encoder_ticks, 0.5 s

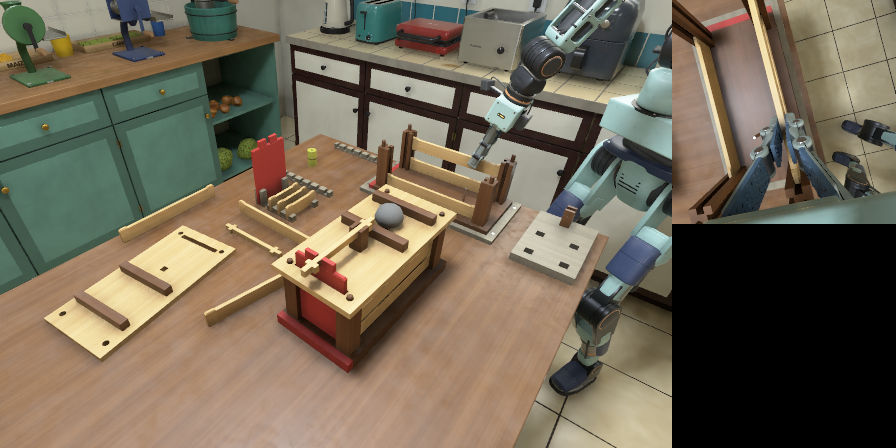R joints -18 33 -27 120 -1 19 56, 485 -113 116, 16 -27 -95, -86 -50 0, 7. Torso joints 393. Base. Camera 1165 656 625, -29 -75 -60, -94 35 0
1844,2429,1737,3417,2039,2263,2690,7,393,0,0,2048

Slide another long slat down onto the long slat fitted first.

1860,2471,1757,3416,2053,2220,2689,0,393,0,0,2048
